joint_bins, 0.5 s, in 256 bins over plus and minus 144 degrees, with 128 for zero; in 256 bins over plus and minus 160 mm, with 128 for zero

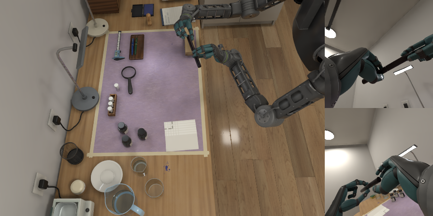R joints 28 23 -18 82 130 -62 -34, 563 -86 266, -26 95 -15, 70 29 66, 35, tips 15 22 124, 24 72 125, 6 72 125, -10 40 66. L joints 32 13 -73 97 -91 -90 98, 532 11 251, 97 22 -1, 3 -18 -98, 12, tips 15 -32 124, 24 -59 126, 6 -60 125, -10 -43 56. Torso joints 376. Base. Camera 624 814 1243, 6 -47 -88, -100 0 -7

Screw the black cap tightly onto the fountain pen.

142 118 132 102 130 96 88 94 128 128 128 128 128 128 128 128 128 128 128 128 128 128 128 128 128 128 128 1 128 128 128 128 128 128 128 128 128 128 128 128 128 128 128 128
